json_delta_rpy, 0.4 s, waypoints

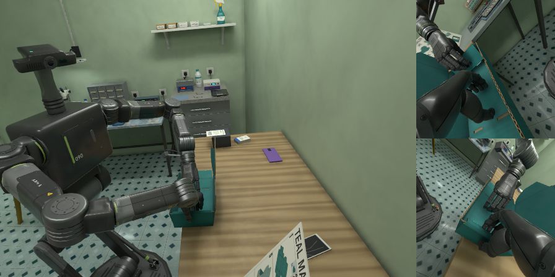R 475 -1 899, 0 2 -100, -30 95 2, 29, tips 16 28 124, 21 70 125, 5 72 125, -12 69 121, -27 69 109. L 413 150 868, 12 1 -99, -30 95 -3, 54, tips 13 -13 124, 21 -82 126, 4 -82 125, -12 -83 122, -28 -85 109. Base. Camera 805 -613 1548, -32 84 -44, 95 31 -8

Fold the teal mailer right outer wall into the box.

{"right": {"position": {"x": -1.4, "y": 2.5, "z": 4.9}, "rotation": {"roll": -0.3, "pitch": 0.3, "yaw": -0.2}, "grip": 0.32, "thumb": {"thumb_x": 0.0, "thumb_y": -1.0, "thumb_z": 0.0}, "index": {"index_x": 0.0, "index_y": 1.0, "index_z": 0.0}, "middle": {"middle_x": 0.0, "middle_y": 1.0, "middle_z": 0.0}, "ring": {"ring_x": 0.0, "ring_y": 1.0, "ring_z": 0.0}, "little": {"little_x": 0.0, "little_y": 2.1, "little_z": 0.0}}, "left": {"position": {"x": -0.6, "y": 1.0, "z": -0.9}, "rotation": {"roll": 0.6, "pitch": 0.6, "yaw": -0.2}, "grip": 0.54, "thumb": {"thumb_x": 1.0, "thumb_y": -2.0, "thumb_z": 1.0}, "index": {"index_x": 0.8, "index_y": 0.9, "index_z": 0.4}, "middle": {"middle_x": 0.0, "middle_y": 0.2, "middle_z": 0.1}, "ring": {"ring_x": 0.0, "ring_y": 0.2, "ring_z": 0.0}}}
